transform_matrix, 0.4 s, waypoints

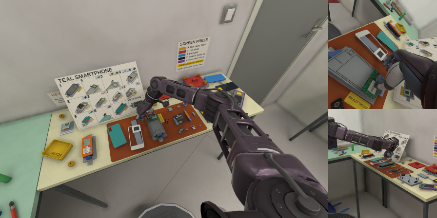R 545 -92 32, 1 -11 -99, -5 99 -11, 16, tips 14 19 90, 14 59 92, 5 37 62, -8 34 56, -18 33 50. Base. Head -20 49. Camera 125 -29 581, 62 -23 -75, -34 -94 0
matrix: -0.999 -0.053 0.010 0.545 -0.053 0.993 -0.107 -0.092 -0.004 -0.107 -0.994 0.032; gripper: 0.016; thumb: 0.014 0.019 0.090; index: 0.014 0.059 0.092; middle: 0.005 0.037 0.062; ring: -0.008 0.034 0.056; little: -0.018 0.033 0.050
base: 0.000 0.000 0.000
head: -0.352 0.849

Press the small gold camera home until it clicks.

matrix: -0.998 -0.069 0.013 0.544 -0.070 0.986 -0.150 -0.089 -0.002 -0.150 -0.989 0.023; thumb: 0.014 0.019 0.091; index: 0.015 0.060 0.092
